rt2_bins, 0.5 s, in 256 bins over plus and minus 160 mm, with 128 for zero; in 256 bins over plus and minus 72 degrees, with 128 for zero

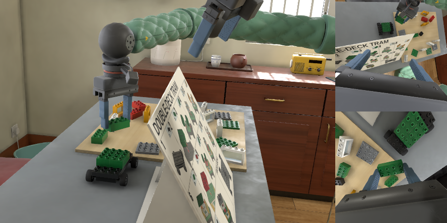R 955 49 101, 0 0 -100, 80 60 0, 62. L 789 306 348, 26 -43 -87, -67 -73 16, 110. Base. Camera 997 1031 440, -17 -94 -30, -99 16 5

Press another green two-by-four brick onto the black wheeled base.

0 138 187 129 128 127 73 138 128 128 128 128 128 128 0 128 128 128
